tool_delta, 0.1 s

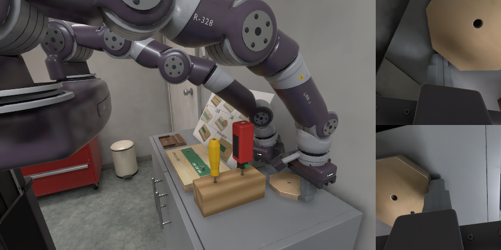R 300 365 424, 11 99 10, 31 6 -95, 0. L 262 365 552, 28 95 11, -70 28 -66, 0. Base. Camera 1183, -2 32 95, 100 7 0

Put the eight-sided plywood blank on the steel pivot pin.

R499495500 L504502500500500500500 B500500500
